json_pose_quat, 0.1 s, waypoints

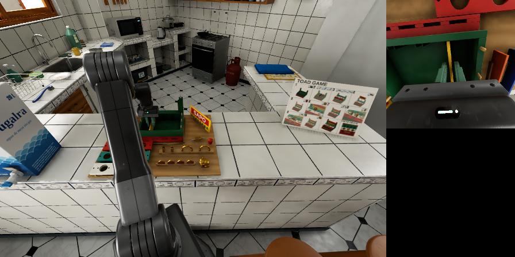R 632 -201 73, 0 0 -100, 51 86 0, 18. Base. Head -32 42. Camera -96 -45 675, 63 -39 -67, -53 -85 0
{"arm": {"position": [0.632, -0.201, 0.073], "rotation": [0.001, 0.265, 0.964, 0.002], "gripper": 0.018}, "base": [0.000, 0.000, 0.000], "head": [-0.555, 0.734]}

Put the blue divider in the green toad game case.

{"arm": {"position": [0.645, -0.189, 0.111], "rotation": [0.000, 0.265, 0.964, -0.001], "gripper": 0.026}, "base": [0.000, -0.001, 0.000], "head": [-0.547, 0.734]}
